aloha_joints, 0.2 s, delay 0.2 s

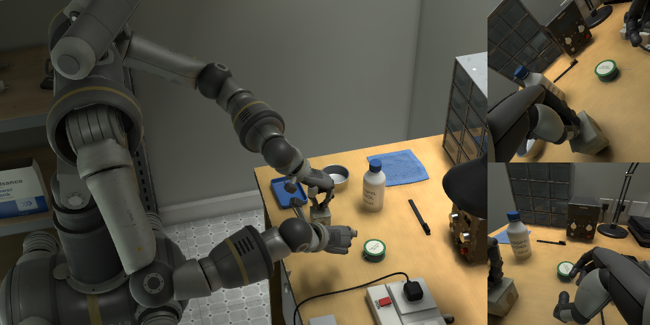R joints 25 49 -11 98 64 -48 31, 616 -302 102, 11 58 -81, 98 -19 0, 14, tips 14 21 91, 14 58 92, 5 37 62, -9 33 55, -18 32 50. L joints 77 -4 -86 72 25 -77 81, 620 -171 79, 0 -4 -100, -100 1 0, 0, tips 13 -31 105, 20 -42 105, 6 -41 105, -8 -34 56, -18 -32 50. Torso joints 215. Camera 263 -1421 1352, 10 75 -65, 98 -19 -6
[1.349, -0.076, -1.493, 1.251, 0.434, -1.340, 1.418, 0.00, 0.013, -0.031, 0.105, 0.020, -0.042, 0.105, 0.006, -0.041, 0.105, -0.008, -0.034, 0.056, -0.018, -0.032, 0.050, 0.430, 0.856, -0.187, 1.709, 1.125, -0.831, 0.548, 0.18, 0.014, 0.021, 0.091, 0.014, 0.058, 0.092, 0.005, 0.037, 0.062, -0.009, 0.033, 0.055, -0.018, 0.032, 0.050, 0.215]

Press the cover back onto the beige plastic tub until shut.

[1.321, -0.084, -1.501, 1.210, 0.414, -1.296, 1.421, 0.01, 0.013, -0.042, 0.102, 0.019, -0.037, 0.103, 0.005, -0.038, 0.103, -0.008, -0.034, 0.054, -0.018, -0.032, 0.049, 0.434, 0.853, -0.190, 1.701, 1.127, -0.832, 0.543, 0.18, 0.014, 0.021, 0.091, 0.014, 0.058, 0.092, 0.005, 0.037, 0.062, -0.009, 0.033, 0.055, -0.018, 0.032, 0.050, 0.214]
